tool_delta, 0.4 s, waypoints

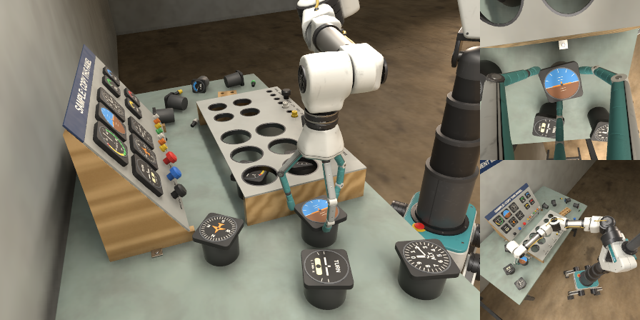R 121 518 614, 0 100 1, 94 0 -35, 90, tips 0 -53 199, 44 24 199, -45 25 199. Base. Camera 1392, -4 53 85, 100 8 0

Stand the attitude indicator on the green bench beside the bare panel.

R500500503499499500505t500497500i503501500m497502500 B500500500
